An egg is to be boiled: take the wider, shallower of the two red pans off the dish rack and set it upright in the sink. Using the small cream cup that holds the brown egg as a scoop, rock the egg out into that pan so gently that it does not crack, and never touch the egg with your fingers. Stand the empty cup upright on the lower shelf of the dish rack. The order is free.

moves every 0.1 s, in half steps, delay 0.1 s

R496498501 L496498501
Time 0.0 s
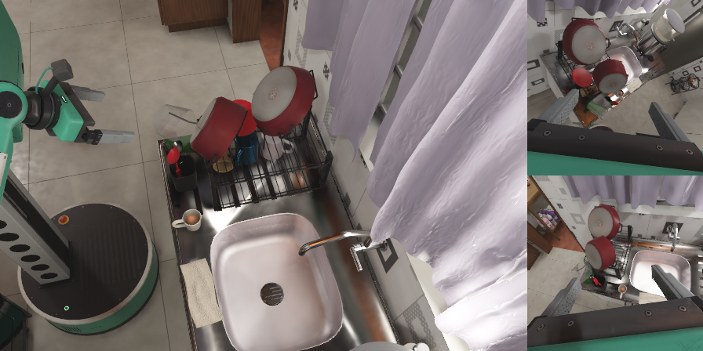C558 R437668384560566545561499420110e385678281 L443673502547568444455464418110e369694585

R496502501 L496502501
R496514501e500512500 L496514501e502516500
R498528500e498528500 L498528500e502532500
R498542500e498540500 L498542500e502544500
R498550498e502550500 L498550500e500550500
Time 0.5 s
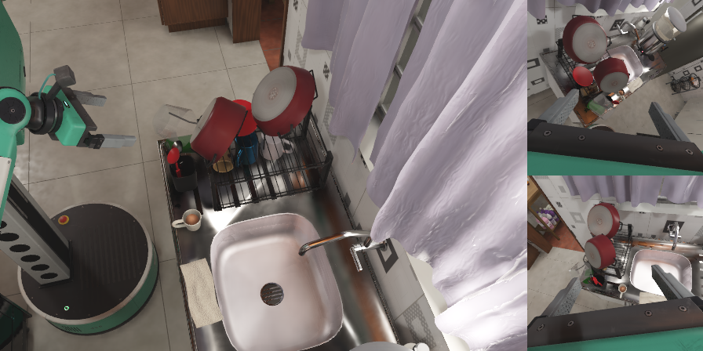C558 R437673384560566545561500420110e385681281 L443678502547568444455464418110e368697586

R496556499e504560501 L496556501e498554500
R496548501e502550502 L496548501e500550500
R496542501e500540500 L496542501e502544500
R496540501e498538500 L496540501e502544500
R496544501e500542500 L496544501e502546500
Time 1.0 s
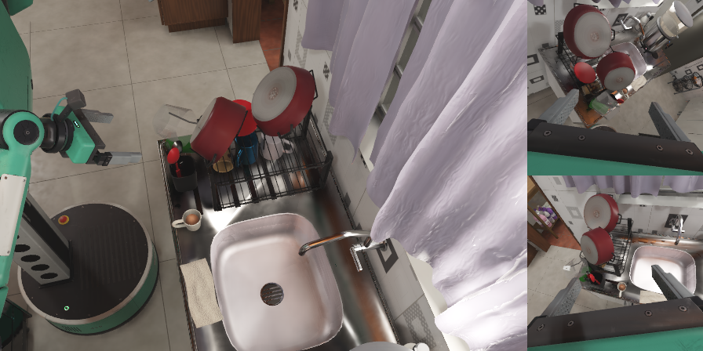C558 R437686384560566545561499420110e385695281 L443691502547568444455464418110e368710586

R498542500e498540500 L498542500e502546500
R498540500e498538498 L498542500e504544499
R496540501e498538498 L498540500e502544500
R496536499e496532499 L496536501e504540497
R496524499e491518497 L496522501e508532497
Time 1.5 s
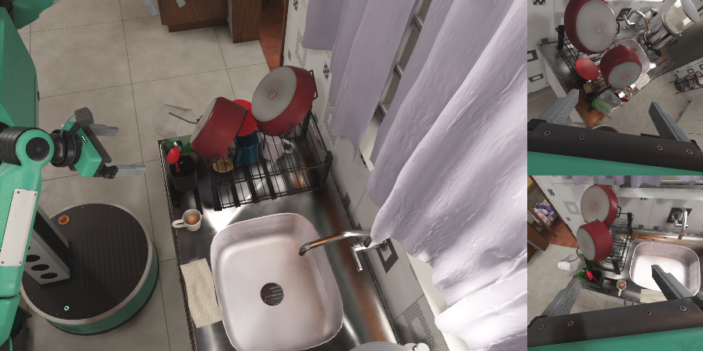C558 R437698384560566545561500420110e386707281 L443703502547568444455464418110e368722586

Re492502499 L496508499
hold
hold
hold
hold
hold
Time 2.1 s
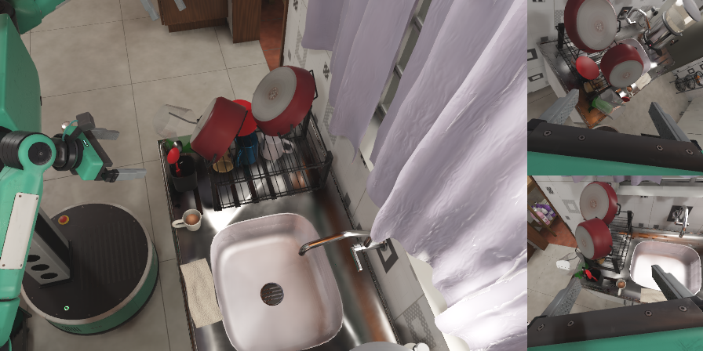C558 R437700384560566545561500420110e384709281 L443705502547568444455464418110e369726585

R500500500
R506500497504502501500
R515498491507506503500
R526500487509510503500
R536502485511512504500
R546506484515512505500
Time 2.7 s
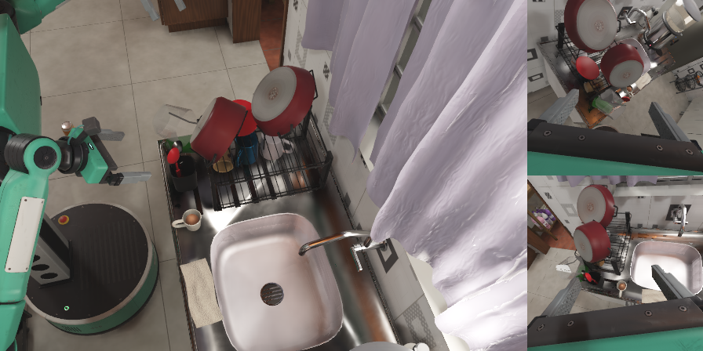C558 R441700382561565546557504418110e386713281 L443705502547568444455464418110e369726585

R554510484518514509500e524548508
R562516485518516511500e533552514
R567522490516518511500e540548519
R573530497516518511500e545554524
R576536506516516511500e550554532
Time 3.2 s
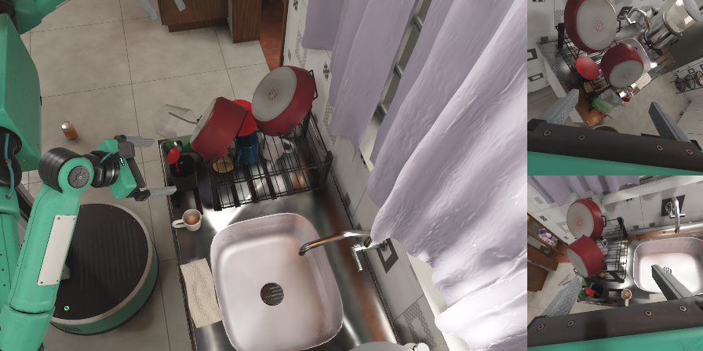C558 R456704378561563547545521413110e394725285 L443705502547568444455464418110e369726585

R580542516513516514500e560548538
R581548530511516514500
R579550545506514513500
R578552559502512514500e583532566
R574552572498510513500e584516570
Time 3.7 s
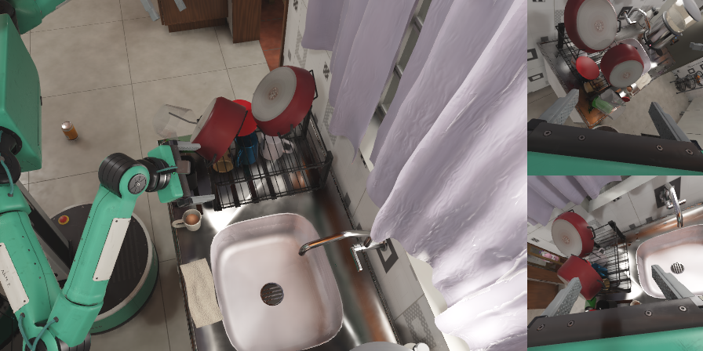C558 R478716384559566546529536411110e409737295 L443705502547568444455464418110e369726585

R567548579494510509500e580506571
R560544587491508506500e579500577
R553540590488508502500e575490578
R547534589484508499500e571482579
R540528586481508495500e565476576
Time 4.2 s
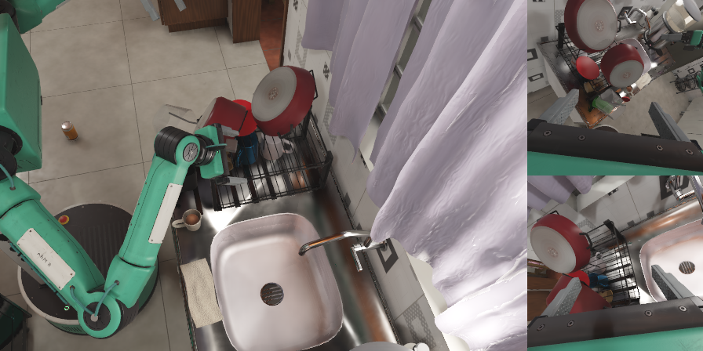C558 R496729405557573537519532407110e430738314 L443705502547568444455464418110e369726585

R535520579481506493500e558466575
R529514572482506491500e549464568
R524508563482506489500e542462565
R519504551481506487500e535464559
R516502542484504489500e527470550
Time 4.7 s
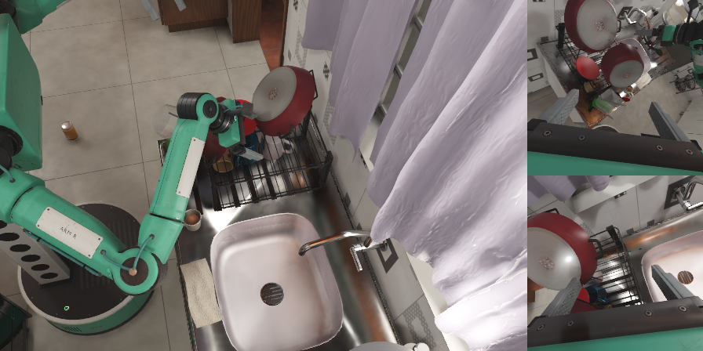C558 R506735425563575520514514402110e444730333 L443705502547568444455464418110e369726585

R514498534488502490500e519476537
R511496525490502492500e516476532
R507496515495502493500e510484521
R501498508497502496500e507492515
hold
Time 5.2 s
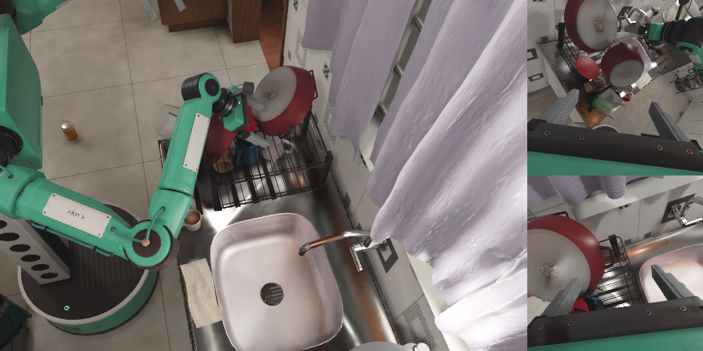C558 R510735434570571510512502401110e449723342 L443705502547568444455464418110e369726585

hold
hold
hold
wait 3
R495498497
hold
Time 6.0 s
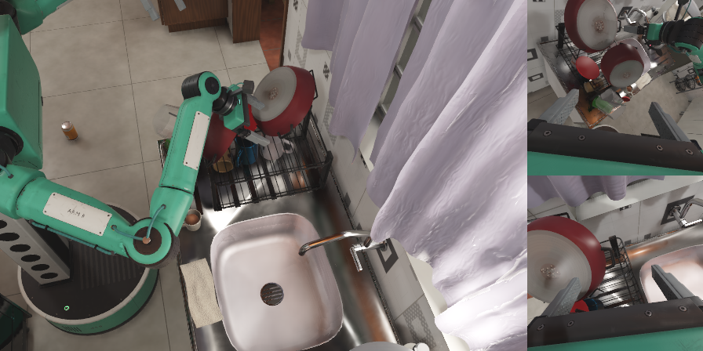C558 R510735434570571509511502401110e449722342 L443705502547568444455464418110e369726585

hold
hold
R506506501500500498469
R515514505500500498460
R528528509500500498460
R536536510502500500460
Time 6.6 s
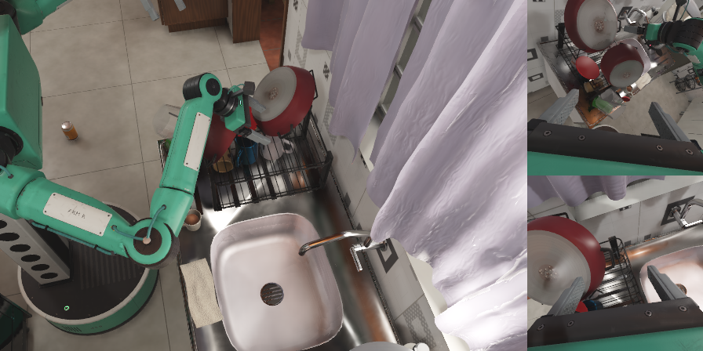C558 R511736435571570509511502401087e449723343 L443705502547568444455464418110e369726585

R540542507502500500460
R538536505502500498467
R533534504 L498498498
R531530503
R527526501500500500500
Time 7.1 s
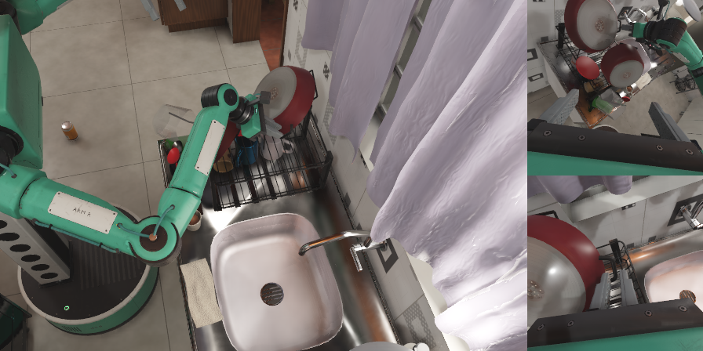C558 R522746437571570510511502401015e450728346 L443705502547568444455464418110e369726585

R523524502
R519518503
R514514501
R508506499
hold
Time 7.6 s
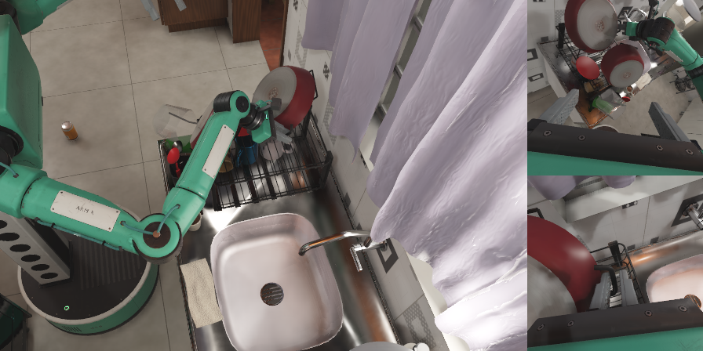C558 R528752438571570509511502401015e450730349 L443705502547568444455464418110e369726585

hold
R496498499500500500485
hold
hold
hold
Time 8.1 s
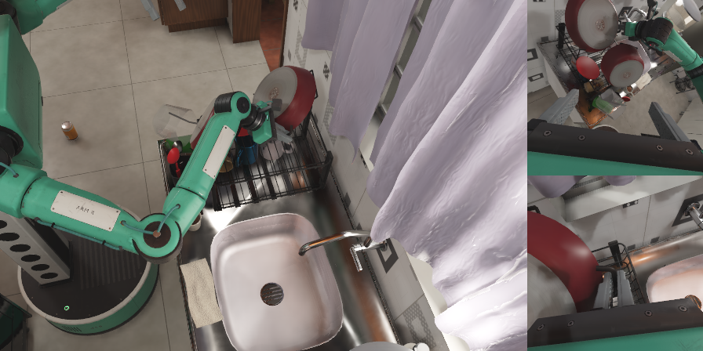C558 R528753438571570509512502401007e450731349 L443705502547568444455464418110e369726585

R500496498
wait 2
R502492500500500498500
R506486501495496497500
R513478504489488496500
R519470505485482495500
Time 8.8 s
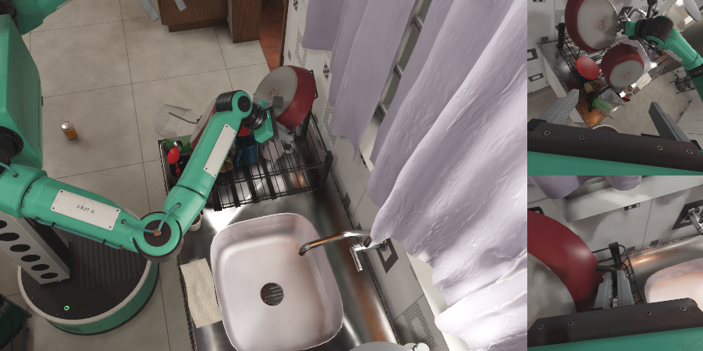C558 R529752438571570509515498401007e451730349 L443705502547568444455464418110e369726585

R521464506481480493500
R522460508479478494500
R520458511476476492500
R519456513478476490500
R513458516479476487500
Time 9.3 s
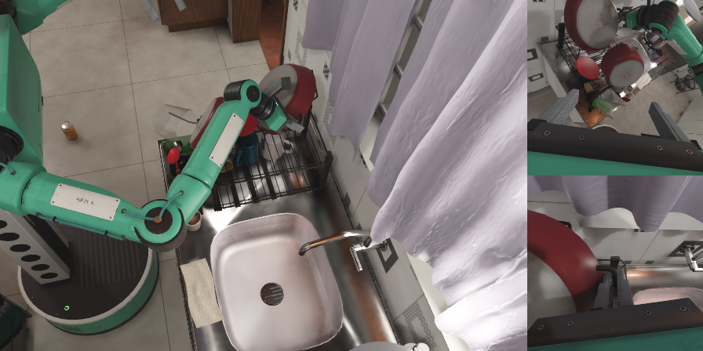C558 R535743441573568510535476409007e453722353 L443705502547568444455464418110e369726585

R509456519479476487500
R506452521477474488500
R504454522477476488500
R498452523477478486500
R492452524477478486500
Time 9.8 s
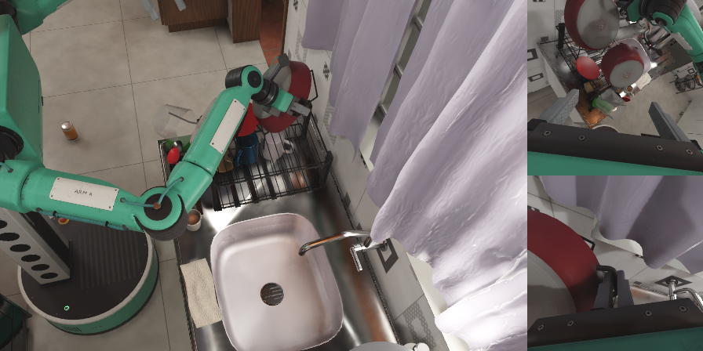C558 R538732447577563513550454427007e454715356 L443705502547568444455464418110e369726585

R486450525477478484500e503464518
R485450527477478484500
R481448528477480484500
R479450528476482482500
R473450529476484480500
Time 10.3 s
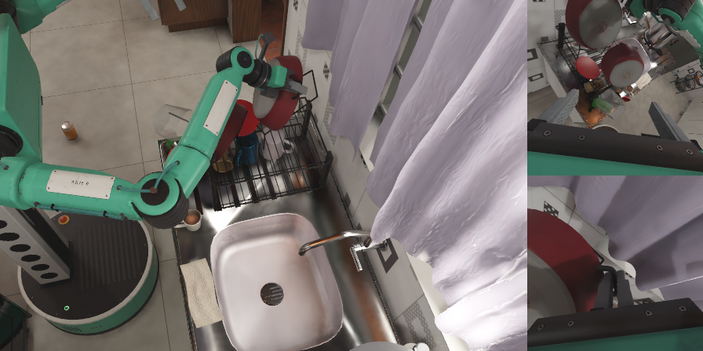C558 R535720454582555516555432451007e454706360 L443705502547568444455464419110e369726586

R467452528474486480500
R461452529474488480500
R458450528474488480500
R458444524473488485500
R457440520469488487500
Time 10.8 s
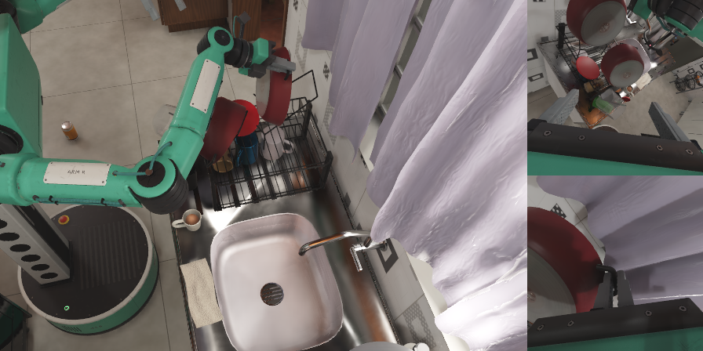C558 R526708462589543514545413478007e453697364 L443705502547568444455464419110e369726585

R458438516470490491500
R463440511475490494500
R471454507483492497500
R480470502489496498500
R492486499496498499500
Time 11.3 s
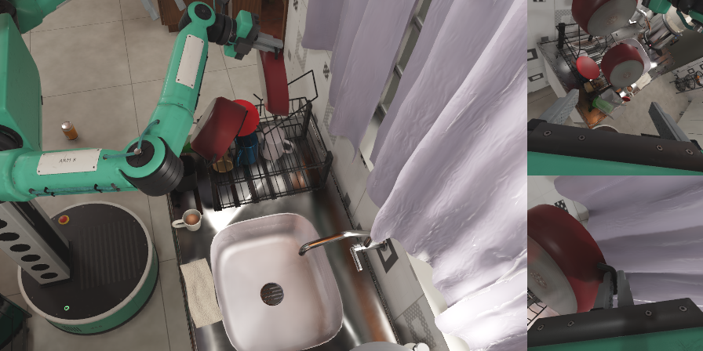C558 R517695466591541512541409503007e451686368 L443705502547568444455464419110e369726585

R498492498
R497498496500500500500
hold
R497496494
R497496484500498500500
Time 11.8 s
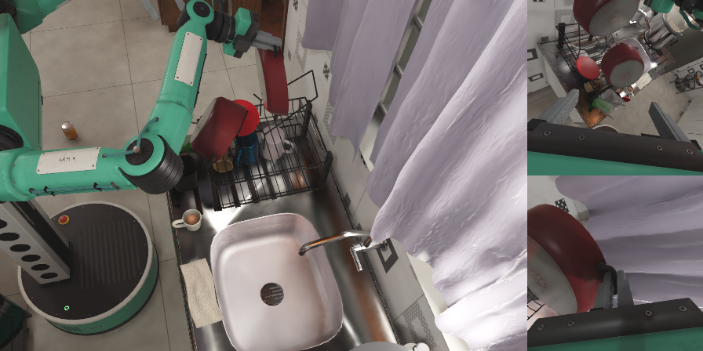C558 R517694466591541512540409505007e451685368 L443705502547568444455464419110e369726585

R498498468498496502500
R501500439499492504500
R505500414499488506500
R507502393499486508500
R508504385497486509500e472516391
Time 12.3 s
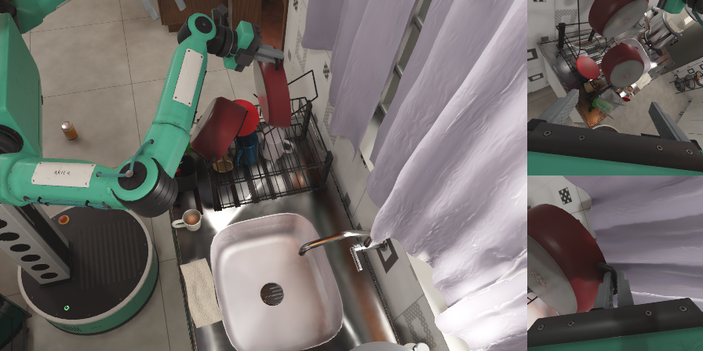C558 R518694453588544518543410509007e450686356 L443705503547568444455464419110e369726585

R505504383497486509500e467518396
R506502385497486509500e461520399
R504506387498486511500e459524406
R502512388498486511500e453526409
R495526391497484509500
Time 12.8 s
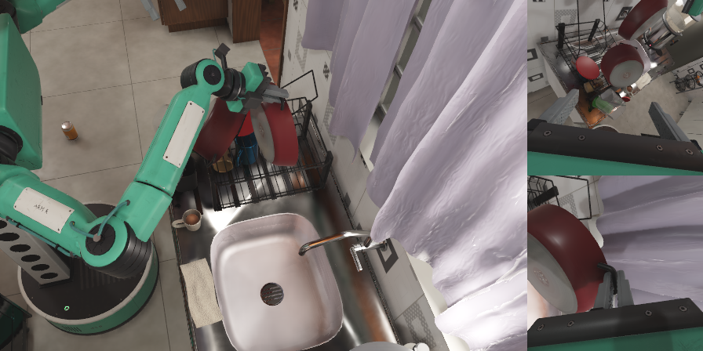C558 R520697423581552528549415517007e440691327 L443705502547568444455464419110e368726586

R487540397497482509500
R479556406497482509500
R471570418497484507500
R463582431497484507500
R461590442497484507500
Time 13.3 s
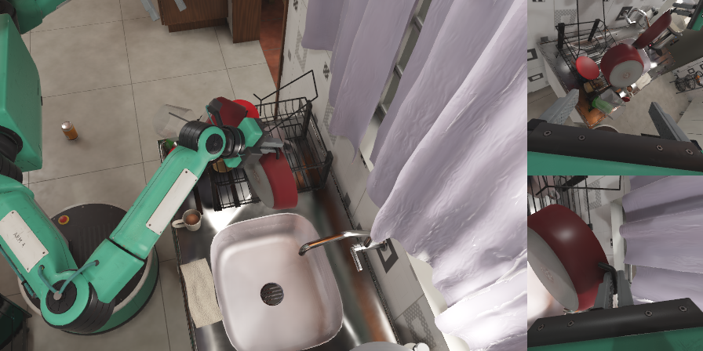C558 R516712398572558538551418527007e425702305 L443705502547568444455464419110e369726585

R462594450497486507500
R469598453497488505500
R480600455497488505500e463522474
R490602457497490505500e472518481
R503604459497492505500e484518491
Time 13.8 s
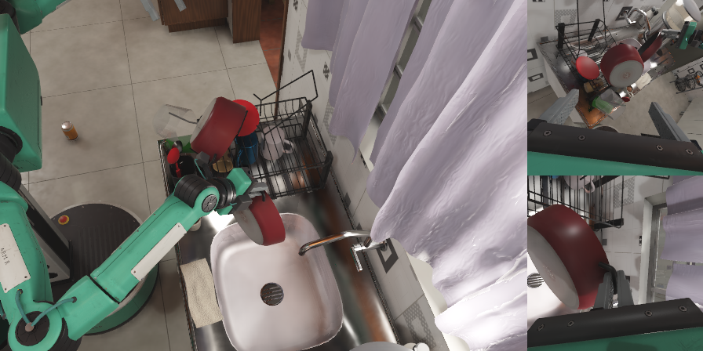C558 R510738385564562545551422536007e411711293 L443705502547568444455464418110e369726585

R511604461497494505500e498518498
R522602464497496505500
R531600468497498505500
R539600479497498505500
R545598492497500505500
